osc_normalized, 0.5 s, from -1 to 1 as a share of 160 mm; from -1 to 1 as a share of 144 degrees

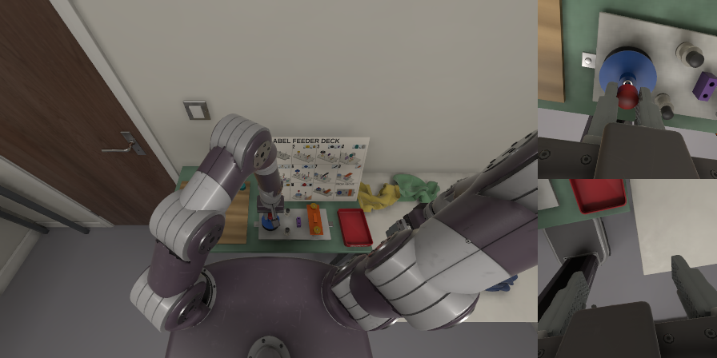R 215 -407 1111, 0 0 -100, 0 -100 0, 94. L 354 -7 945, 1 0 -100, 0 -100 0, 23. Base. Head 0 55. Camera 13 -1 1686, 57 0 -82, 0 -100 0

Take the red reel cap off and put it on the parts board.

[0.001, -0.003, -0.001, 0.000, 0.000, 0.000, -1.00, -0.001, 0.001, 0.043, 0.000, 0.000, 0.000, 1.00, 0.000, 0.000, 0.000, 0.000, 0.000]
